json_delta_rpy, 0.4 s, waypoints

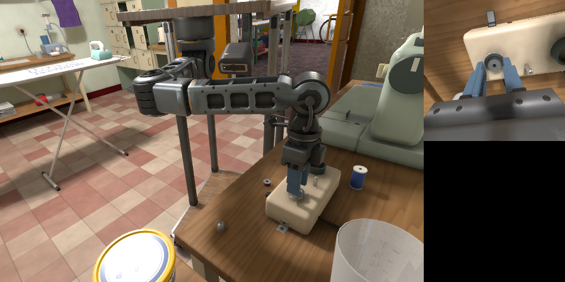R 707 434 986, 0 0 -100, -95 30 0, 32. Camera 1191 446 1370, -79 -37 -49, -38 92 -7

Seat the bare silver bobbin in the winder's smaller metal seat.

{"arm": {"position": {"x": -0.1, "y": 0.1, "z": 8.5}, "rotation": {"roll": 0.0, "pitch": 0.1, "yaw": 0.0}}}
